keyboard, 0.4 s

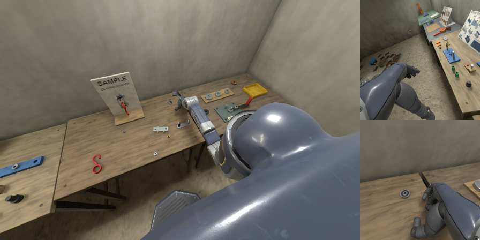R -24 647 625, -51 85 13, 26 0 97, 29, tips 16 17 107, 16 77 107, 6 43 74, -10 40 66, -21 39 59. L -569 293 -110, -21 97 15, 82 9 57, 96, tips 15 12 123, 21 -106 124, 4 -106 125, -13 -107 122, -28 -104 102. Base. Head -36 53. Camera 1508, 0 80 61, 100 0 0

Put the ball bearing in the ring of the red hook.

R> a33 f12 w54 j1
